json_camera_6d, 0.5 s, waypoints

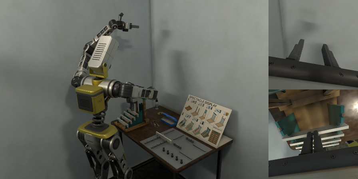R -17 180 2129, 5 94 33, 56 25 -79, 5. L 11 -519 1969, 83 -6 56, 55 25 -80, 48. Base. Camera 1018, -6 -94 -33
{"right": {"position": [-0.017, 0.180, 2.129], "rotation": [0.827, -0.228, 0.514, 0.560, 0.248, -0.790], "gripper": 0.005}, "left": {"position": [0.011, -0.519, 1.969], "rotation": [0.087, -0.967, -0.240, 0.553, 0.247, -0.795], "gripper": 0.048}, "base": [0.000, 0.000, 0.000]}

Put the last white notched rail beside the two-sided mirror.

{"right": {"position": [-0.016, 0.161, 2.120], "rotation": [0.826, -0.240, 0.510, 0.560, 0.250, -0.790], "gripper": 0.020}, "left": {"position": [0.011, -0.519, 1.969], "rotation": [0.087, -0.967, -0.241, 0.553, 0.248, -0.795], "gripper": 0.048}, "base": [0.000, 0.000, 0.000]}
